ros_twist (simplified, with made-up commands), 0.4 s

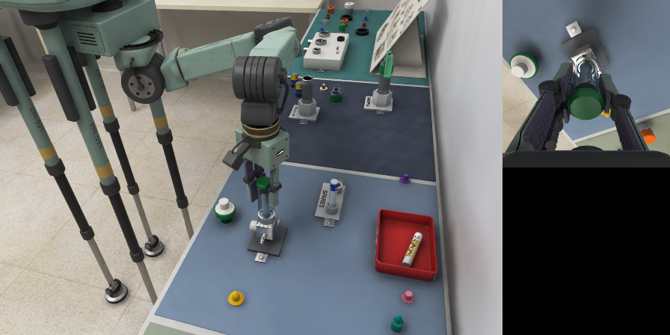R 670 -228 136, 0 0 -100, 95 -31 0, 30. Camera 923 -732 654, -38 68 -62, 90 43 -7

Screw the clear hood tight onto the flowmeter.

twist: {linear: {x: 0.000, y: -0.001, z: -0.001}, angular: {x: 0.00, y: 0.00, z: -2.01}}
gripper: {position: 0.020}
